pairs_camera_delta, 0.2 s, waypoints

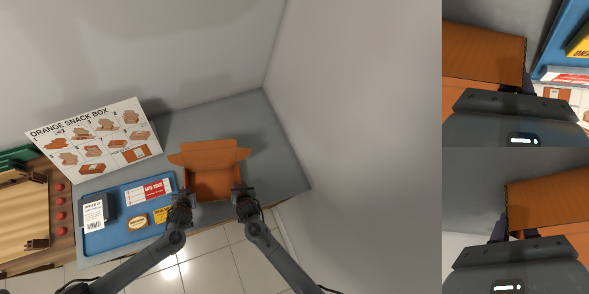R 83 168 946, -6 -27 96, -100 8 -3, 30. L -151 189 939, -6 -27 96, -100 9 -3, 13. Base. Head 12 68. Camera 976, 0 -38 -93

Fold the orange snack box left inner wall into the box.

R: position x=+0 y=+0 z=+0 rotation rx=+0.0 ry=+0.1 rz=+0.0 grip=-1 | L: rotation rx=+0.0 ry=+0.1 rz=+0.1 grip=-3 | base forward=+0 left=+0 turn_left=+0.0 | head pan=-0.1 tilt=+0.0
